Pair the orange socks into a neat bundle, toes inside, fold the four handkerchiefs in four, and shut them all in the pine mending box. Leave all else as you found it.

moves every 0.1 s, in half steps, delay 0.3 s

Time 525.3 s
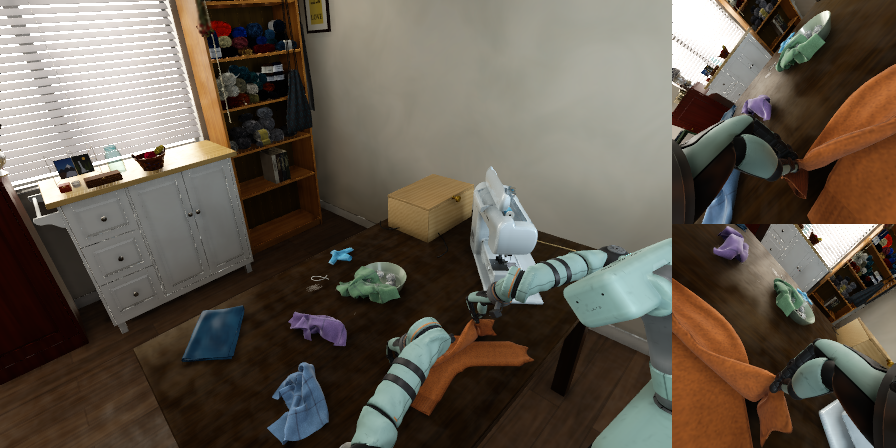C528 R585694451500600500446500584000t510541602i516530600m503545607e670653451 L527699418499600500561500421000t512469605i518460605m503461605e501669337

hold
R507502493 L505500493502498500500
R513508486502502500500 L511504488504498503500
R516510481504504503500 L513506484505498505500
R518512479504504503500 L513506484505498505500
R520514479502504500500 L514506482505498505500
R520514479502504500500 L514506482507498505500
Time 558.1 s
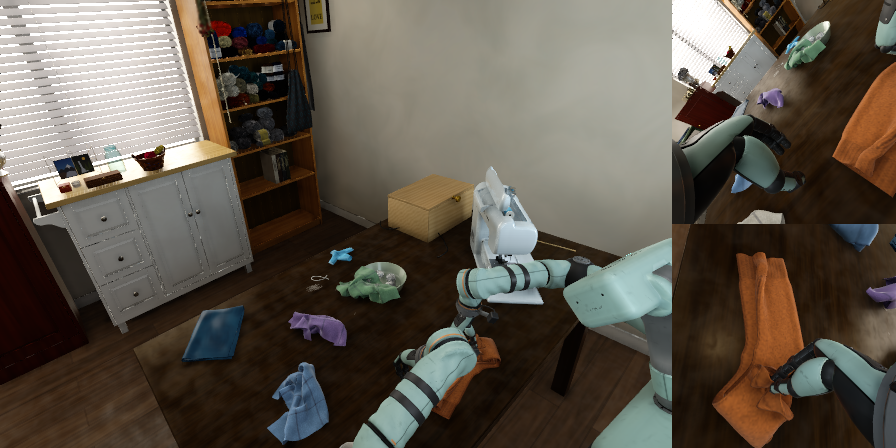C528 R578704435552585498415552503000t513534606i518544606m502541606e648658448 L531685394499600500561500421035t513484604i518437606m503437605e497664324

Rt501510496i499495498m501500499
Rt500497499i500506500m501509500
Rt500487499i500515500m500517501
Rt500485499i500515500m501516500
Ri500510499
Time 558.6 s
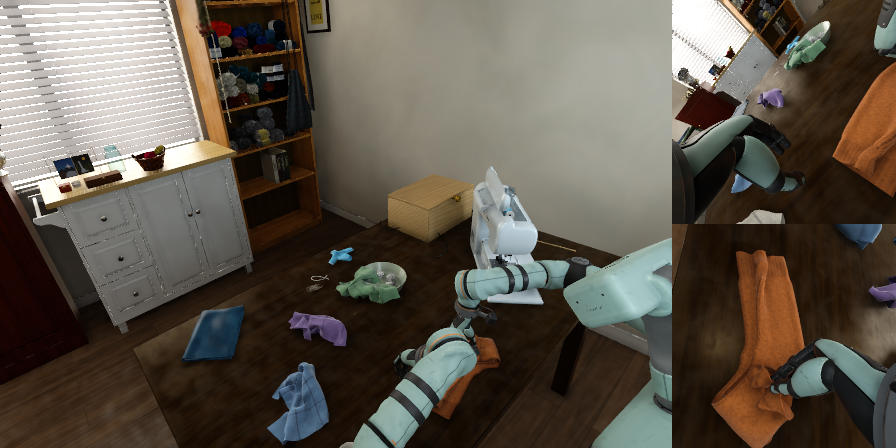C528 R578704435553585498415553503000t512534605i518545606m502542606e647658447 L531685394499600500561501421035t513484604i518437606m503437605e497664324

Rt500495500i500503499m501503499
hold
hold
hold
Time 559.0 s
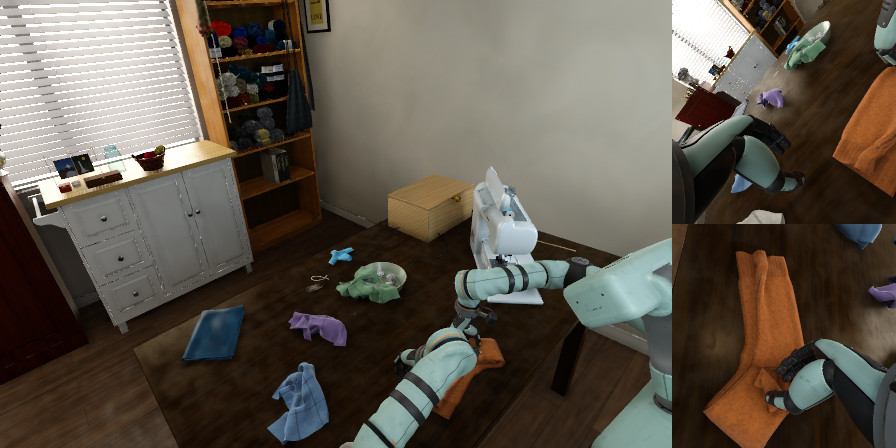C528 R578704435553585498415553503025t512521604i518559605m503558606e647658447 L531685394499600500561500421035t513484604i518437606m503437605e497664324

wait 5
R496480499500500508500
R492464500499500514500
R496460499501500518500
R502460500500500520500
R512464502500500522500
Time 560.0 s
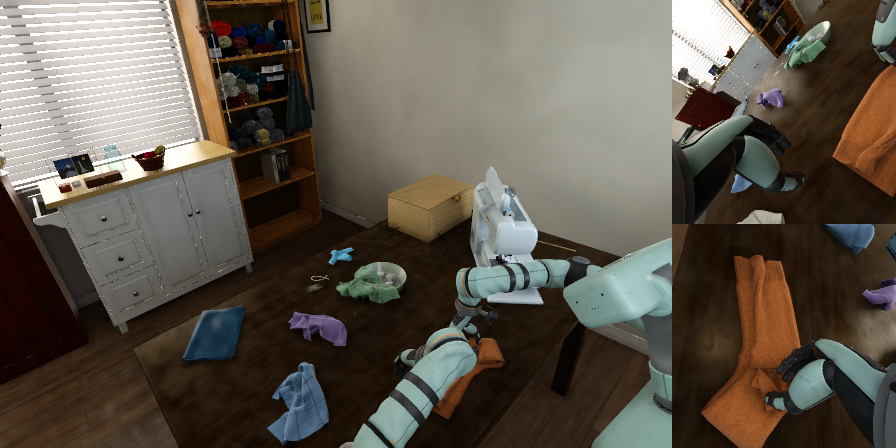C528 R577701436550587498413550503025t513521605i518559605m504558605e648658448 L531685394499600500561500421035t513484604i518437606m503437605e497664324

R524468503500500522500e547516509
R540470506500500522500
R554474506499500524500
R564480508500500522500
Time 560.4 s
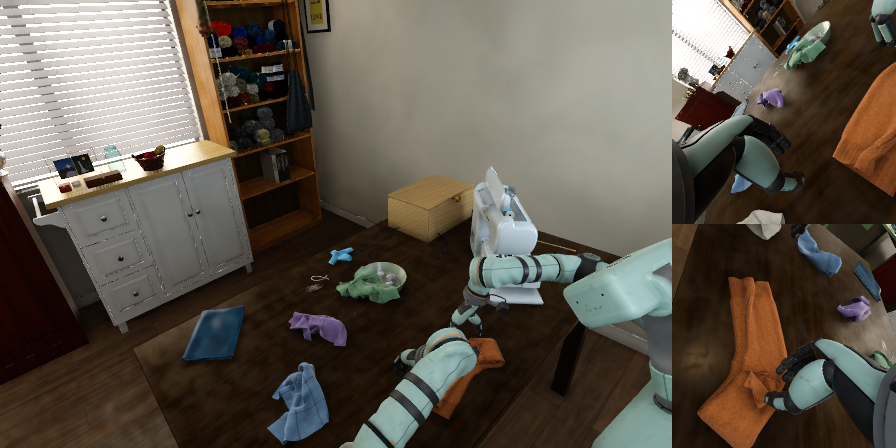C528 R578694436535594499406535503025t513521605i518559605m504558605e654657449 L531685394499600500561500421035t513484604i518437606m503437605e497664324

R569484509500500520500
R572488508501500518500
R566492507499500514500
R540496504499500506500
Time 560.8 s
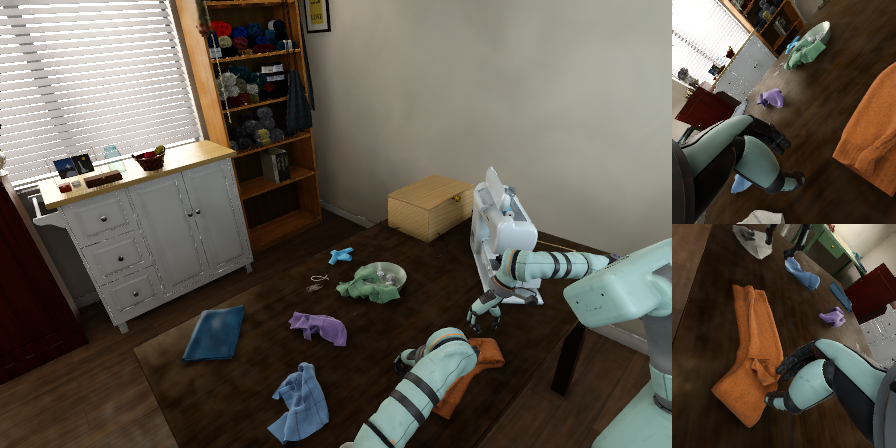C528 R589689438517598500402517504025t513521605i518559605m504558605e672660450 L531684394499600500561500421035t513484604i518437606m503437605e497664324

R514498501
hold
R500498500500500500500
hold
